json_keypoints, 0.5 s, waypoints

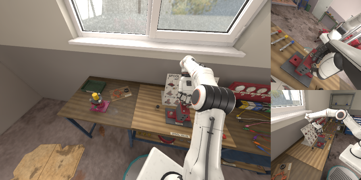R 591 140 218, -5 -3 -100, -85 -52 6, 26, tips 22 43 177, 34 90 178, 9 90 178, -14 57 94, -31 56 84. Base. Camera 8 204 807, 56 40 -73, 58 -82 0
{"arm": {"points": [597.0, 143.2, 338.2, 610.7, 152.0, 217.1, 571.4, 127.8, 219.7], "thumb": [21.6, 42.7, 176.9], "index": [33.8, 90.2, 178.1], "middle": [9.0, 90.4, 178.0], "ring": [-13.9, 56.8, 93.9], "little": [-30.6, 56.0, 84.4]}, "base": [0.0, 0.0, 0.000]}

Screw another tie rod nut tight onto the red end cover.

{"arm": {"points": [594.1, 147.3, 338.7, 602.3, 157.8, 217.8, 577.8, 125.5, 220.1], "thumb": [21.6, 46.7, 176.3], "index": [33.8, 87.7, 177.6], "middle": [9.0, 87.9, 177.6], "ring": [-13.9, 56.9, 93.1], "little": [-30.1, 56.0, 83.7]}}
